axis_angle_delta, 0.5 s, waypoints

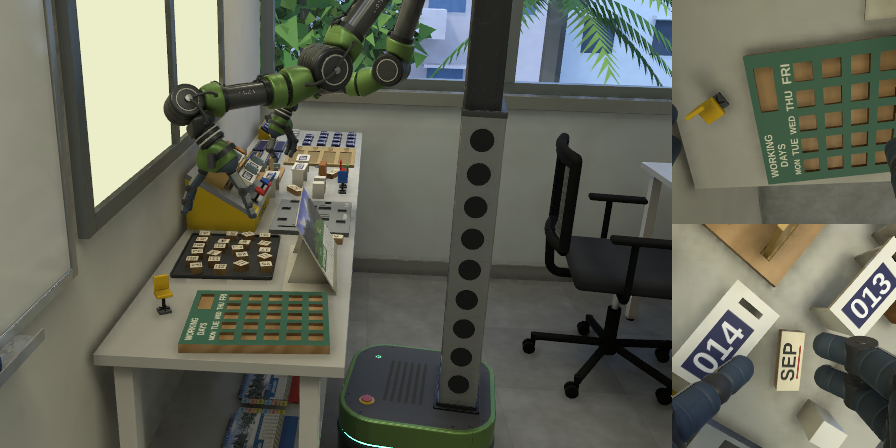R 542 -311 135, 2 -30 -95, -58 -78 24, 38, tips 0 -28 145, 12 27 146, -12 27 146. L 442 594 234, 0 0 -100, -100 0 0, 126, tips 0 75 145, 12 -74 147, -12 -74 147. Base. Camera -75 1985 720, 17 -93 -33, -98 -19 3

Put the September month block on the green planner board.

right position: -6.0 1.3 -8.0; rotation: 0.76 0.08 -0.65 19.4; gripper: 3.8; thumb: 0.0 0.1 0.0; index: 0.0 0.0 0.0; middle: 0.0 0.0 0.0
left position: 0.0 0.0 0.0
base: 0.0 0.0 0.0
